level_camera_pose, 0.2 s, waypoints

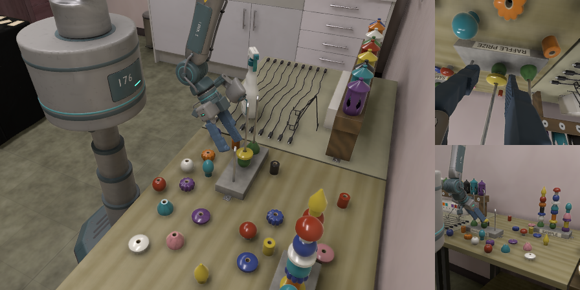R 59 627 816, 53 78 -32, 57 -5 82, 53. Base. Camera 731, 0 62 78, 100 0 0
R515657454553578468557495582053 B500500500

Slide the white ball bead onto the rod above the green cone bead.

R504657450551577462564496577056
